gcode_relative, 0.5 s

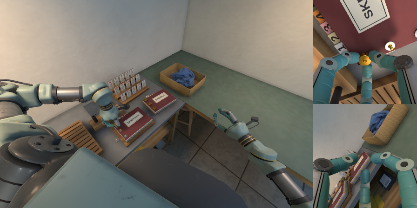R 587 -79 141, 64 77 -2, 6 -8 -99, 26, tips 0 -21 146, 18 10 146, -18 11 146. L 307 411 68, -1 0 -100, -26 -96 1, 15, tips 0 16 146, 11 -12 146, -15 -3 145. Base. Head 28 48. Camera 94 38 646, 59 31 -75, 46 -89 0

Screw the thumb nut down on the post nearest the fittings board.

T1 G91 G1 X0.0 Y0.0 Z0.0 A0.0 B0.0 C0.0 S26.4
T2 G91 G1 X0.0 Y0.0 Z0.0 A-0.2 B0.0 C-12.6 S0.4
T2 M100 (index) 1.4 2.3 0.1
T2 M100 (middle) 0.3 -1.0 0.0
